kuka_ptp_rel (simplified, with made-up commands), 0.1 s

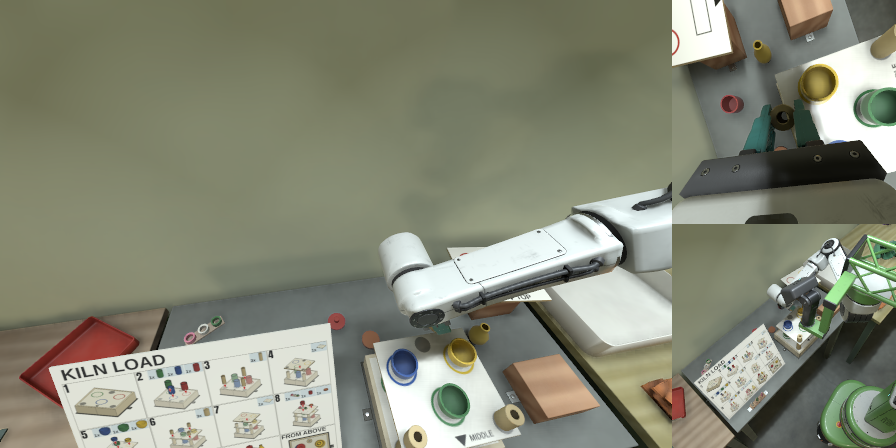R joints 54 89 -123 126 70 -95 5, 699 -123 969, -15 -47 -87, -95 31 0, 28. Torso joints 547. Base. Camera 522 169 1476, 71 -23 -67, -31 -95 0

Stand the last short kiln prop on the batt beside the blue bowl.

PTP_REL {A1 -0.84, A2 -0.39, A3 -0.57, A4 1.32, A5 -1.20, A6 -0.35, A7 0.49}
GRIP(23.4)
